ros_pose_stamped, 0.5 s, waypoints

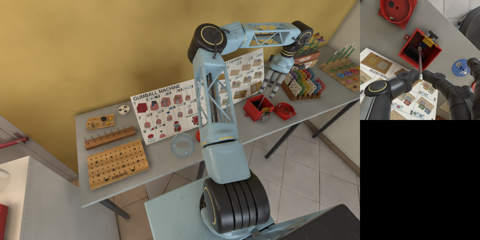R 523 -592 258, 0 1 -100, -58 81 1, 2, tips 0 -13 175, 30 95 176, 0 12 177, -30 97 176. Base. Camera 9 175 920, 56 -23 -80, -38 -93 0
pose: {position: {x: 0.5227, y: -0.5916, z: 0.2583}, orientation: {x: -0.304, y: 0.953, z: 0.005, w: 0.003}}
gripper: {position: 0.0019}
thumb: {thumb_x: 0.0000, thumb_y: -0.0132, thumb_z: 0.1754}
index: {index_x: 0.0303, index_y: 0.0951, index_z: 0.1763}
middle: {middle_x: 0.0000, middle_y: 0.0120, middle_z: 0.1773}
ring: {ring_x: -0.0303, ring_y: 0.0973, ring_z: 0.1757}
base: {forward: 0.0000, left: 0.0000, turn_left: 0.000}

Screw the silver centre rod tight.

pose: {position: {x: 0.5220, y: -0.5935, z: 0.2583}, orientation: {x: -0.610, y: 0.792, z: 0.003, w: 0.004}}
gripper: {position: 0.0056}
thumb: {thumb_x: 0.0000, thumb_y: -0.0154, thumb_z: 0.1756}
index: {index_x: 0.0303, index_y: 0.0962, index_z: 0.1760}
middle: {middle_x: 0.0000, middle_y: 0.0143, middle_z: 0.1774}
ring: {ring_x: -0.0303, ring_y: 0.0976, ring_z: 0.1755}
base: {forward: -0.0001, left: 0.0000, turn_left: 0.000}
